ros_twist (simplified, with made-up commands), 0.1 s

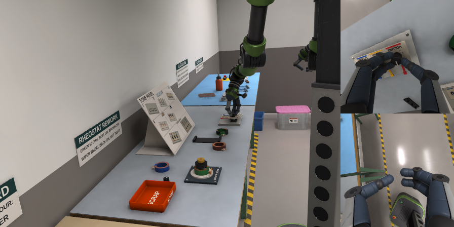R 342 -559 230, 31 -40 -87, -85 -52 -7, 13, tips 0 -16 130, 12 14 131, -12 14 130. L 479 -47 60, 6 -2 -100, -10 99 -2, 12, tips 0 16 145, 12 -16 146, -12 -11 146. Base. Camera -645 1242 572, 77 -58 -28, -62 -78 -9

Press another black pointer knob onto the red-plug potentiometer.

right_twist: {linear: {x: 0.000, y: 0.000, z: 0.000}, angular: {x: 0.00, y: 0.00, z: 0.00}}
right_gripper: {position: 0.013}
right_thumb: {thumb_x: 0.000, thumb_y: 0.000, thumb_z: 0.000}
right_index: {index_x: 0.000, index_y: 0.000, index_z: 0.000}
right_middle: {middle_x: 0.000, middle_y: 0.000, middle_z: 0.000}
left_twist: {linear: {x: -0.002, y: 0.002, z: -0.014}, angular: {x: 0.00, y: 0.00, z: 0.00}}
left_gripper: {position: 0.000}
left_thumb: {thumb_x: 0.000, thumb_y: 0.000, thumb_z: 0.000}
left_index: {index_x: 0.000, index_y: 0.000, index_z: 0.000}
left_middle: {middle_x: 0.000, middle_y: 0.011, middle_z: 0.003}
cmd_vel: {linear: {x: 0.000, y: 0.000}, angular: {z: 0.00}}
